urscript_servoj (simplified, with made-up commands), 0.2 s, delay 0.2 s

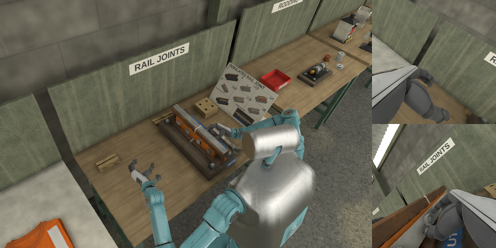R joints 85 61 -111 112 86 32 55, 520 -112 114, 10 98 -16, 96 -6 27, 22, tips 15 21 124, 15 73 125, 6 44 74. L joints -1 57 14 126 40 -31 103, 548 332 181, 62 -74 -26, -77 -64 0, 72, tips 15 -3 125, 24 -90 125, 6 -90 125. Torso joints 211. Base. Camera -112 736 1329, 47 -48 -74, -64 -76 8
right: servoj([1.4866, 1.0576, -1.9294, 1.9486, 1.4928, 0.5652, 0.9663])
right: rq_move(196)
right: set_thumb([0.015, 0.021, 0.124])
right: set_index([0.015, 0.073, 0.125])
right: set_middle([0.006, 0.044, 0.074])
left: servoj([-0.0161, 0.9920, 0.2513, 2.1993, 0.7018, -0.5441, 1.7900])
left: rq_move(64)
left: set_thumb([0.015, -0.003, 0.125])
left: set_index([0.024, -0.090, 0.125])
left: set_middle([0.006, -0.090, 0.125])
set_torso([0.211])
set_base([0.000, 0.000, 0.0000])

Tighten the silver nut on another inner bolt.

right: servoj([1.4863, 1.0548, -1.9295, 1.9444, 1.4921, 0.5651, 0.9700])
right: rq_move(217)
right: set_thumb([0.015, 0.026, 0.124])
right: set_index([0.016, 0.065, 0.125])
left: set_thumb([0.015, -0.004, 0.125])
set_base([0.000, 0.000, 0.0002])
